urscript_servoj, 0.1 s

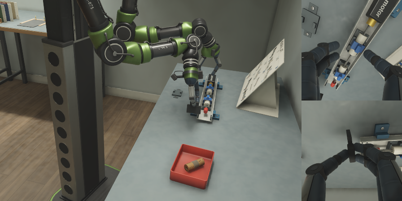R joints -53 16 78 -43 -110 -56, 437 100 106, 23 1 -97, -26 97 -5, 6, tips 0 -12 144, 12 11 146, -12 11 146. L joints 25 -15 118 -9 -63 -167, 392 383 128, 0 0 -100, 80 60 0, 44, tips 0 31 145, 12 -30 147, -12 -30 147. Torso joints 794. Base. Camera 773 -929 671, -41 78 -47, 87 49 5
servoj([-0.9331, 0.2717, 1.3660, -0.7458, -1.9138, -0.9787]) # right
rq_move(243) # right
set_thumb([0.000, -0.012, 0.144]) # right
set_index([0.012, 0.011, 0.146]) # right
set_middle([-0.012, 0.011, 0.146]) # right
servoj([0.4355, -0.2663, 2.0578, -0.1525, -1.1056, -2.9111]) # left
rq_move(165) # left
set_thumb([0.000, 0.031, 0.145]) # left
set_index([0.012, -0.030, 0.147]) # left
set_middle([-0.012, -0.030, 0.147]) # left
set_torso([0.794])
set_base([0.000, 0.000, 0.0000])

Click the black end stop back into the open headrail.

servoj([-0.9743, 0.4501, 1.0654, -0.8137, -1.8743, -0.8903]) # right
rq_move(255) # right
set_thumb([0.000, 0.009, 0.133]) # right
set_index([0.012, -0.007, 0.138]) # right
set_middle([-0.012, -0.005, 0.139]) # right
servoj([0.4358, -0.2673, 2.0592, -0.1517, -1.1055, -2.9114]) # left
set_index([0.012, -0.030, 0.146]) # left
set_middle([-0.012, -0.030, 0.146]) # left
set_base([0.000, 0.000, -0.0001])
